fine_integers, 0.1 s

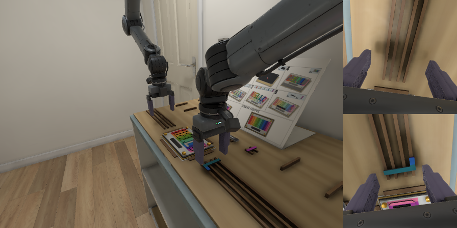R -20 -176 55, 0 0 -100, -98 17 0, 74. L 44 186 72, 0 0 -100, 99 -17 0, 94. Base. Camera -324 -443 348, 51 77 -38, 81 -58 -8
-2036,-17610,5491,-20165,24053,54,7435,4411,18629,7220,24021,20208,-65,9384,0,0,0

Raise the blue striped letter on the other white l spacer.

-2224,-18221,5191,-20166,24053,48,7435,4378,18684,7238,24027,20214,-53,9384,3,19,1
